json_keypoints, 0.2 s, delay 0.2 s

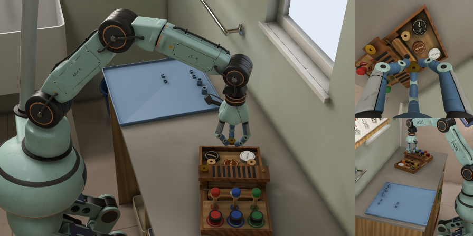R 471 -288 146, 0 1 -100, 99 14 0, 21, tips 0 -18 146, 16 9 145, -17 9 146. Base. Camera -55 -1416 1189, 24 75 -61, 95 -30 0
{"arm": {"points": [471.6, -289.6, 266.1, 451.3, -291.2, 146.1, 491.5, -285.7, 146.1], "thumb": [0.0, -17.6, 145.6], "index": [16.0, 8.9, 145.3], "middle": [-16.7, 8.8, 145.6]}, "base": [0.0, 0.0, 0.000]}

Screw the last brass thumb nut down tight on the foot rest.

{"arm": {"points": [520.2, -369.4, 265.6, 509.2, -374.3, 145.6, 532.5, -363.6, 145.7], "thumb": [0.0, -12.3, 143.4], "index": [7.3, 4.7, 140.8], "middle": [-8.3, 5.1, 141.6]}}
